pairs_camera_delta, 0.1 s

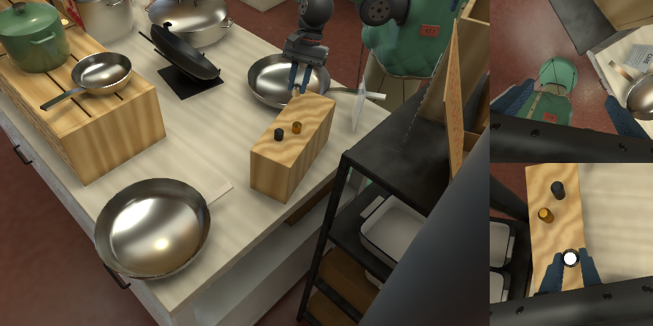R 144 -209 1097, -17 88 45, -91 -32 27, 25. L 634 -432 1090, 1 64 77, -100 -1 2, 110. Camera 950, -1 -64 -77

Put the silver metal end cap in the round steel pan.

R: position x=-33 y=+27 z=-19 rotation rx=-0.1 ry=+0.0 rz=+0.1 grip=-24 | L: position x=+0 y=+1 z=+0
